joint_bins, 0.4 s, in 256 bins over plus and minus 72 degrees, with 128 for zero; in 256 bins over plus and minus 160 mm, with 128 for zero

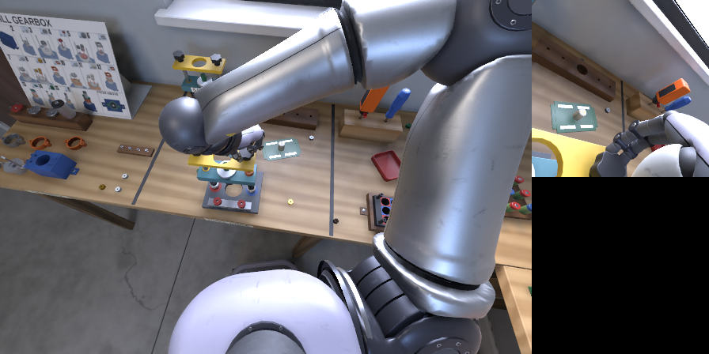R joints 136 12 67 120 103 91 -38, 375 11 229, -1 1 -100, 67 -74 -1, 26, tips 12 20 104, 20 58 105, 5 58 105, -8 34 51. Torso joints 812. Base. Head -6 63. Camera 113 -7 615, 45 -5 -89, -10 -99 0

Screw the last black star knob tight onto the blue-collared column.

122 117 118 96 169 142 179 33 128 129 128 128 128 128 128 128 128 128 128 126 128 128 128 128 128 128
